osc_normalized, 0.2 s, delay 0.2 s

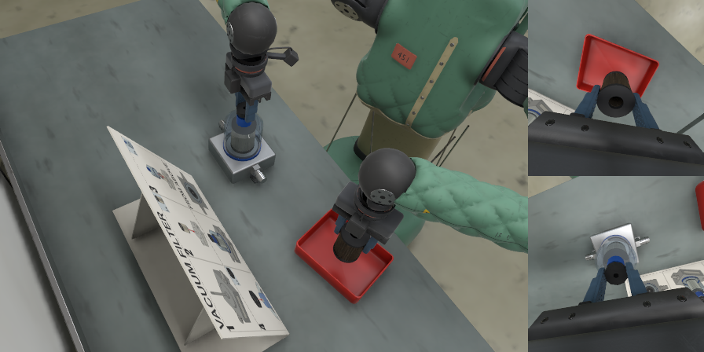R 606 -215 172, 0 0 -100, 41 91 0, 34. L 687 121 120, 0 0 -100, 0 100 0, 54. Camera 1153 170 897, -49 -28 -82, -60 79 9

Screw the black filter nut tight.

[-0.003, 0.000, -0.003, 0.001, 0.003, -0.368, 1.00, 0.002, -0.004, 0.000, 0.000, 0.000, 0.000, 0.18]
